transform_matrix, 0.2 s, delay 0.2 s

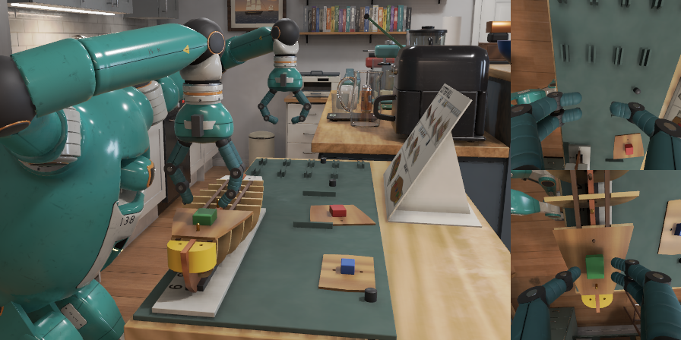R 382 -295 145, 1 1 -100, 100 0 1, 43, tips 0 -30 145, 12 30 147, -12 30 147. L 433 344 165, 0 -1 -100, 100 0 0, 35, tips 0 27 129, 12 -26 131, -12 -25 131. Base. Camera 597 -1119 384, -16 96 -23, 99 16 0
right matrix: -0.001 1.000 0.007 0.382 1.000 0.001 0.006 -0.295 0.006 0.007 -1.000 0.145; gripper: 0.043; thumb: 0.000 -0.030 0.145; index: 0.012 0.030 0.147; middle: -0.012 0.030 0.147
left matrix: 0.000 1.000 -0.001 0.433 1.000 0.000 -0.007 0.344 -0.007 -0.001 -1.000 0.165; gripper: 0.035; thumb: 0.000 0.027 0.129; index: 0.012 -0.026 0.131; middle: -0.012 -0.025 0.131
base: 0.000 0.000 0.000

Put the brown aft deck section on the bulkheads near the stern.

right matrix: -0.022 1.000 0.007 0.400 1.000 0.022 0.006 -0.263 0.006 0.007 -1.000 0.157; gripper: 0.045; thumb: 0.000 -0.031 0.146; index: 0.012 0.031 0.147; middle: -0.012 0.031 0.147
left matrix: 0.000 1.000 -0.002 0.434 1.000 0.000 -0.007 0.345 -0.007 -0.002 -1.000 0.164; thumb: 0.000 0.027 0.130; index: 0.012 -0.025 0.131
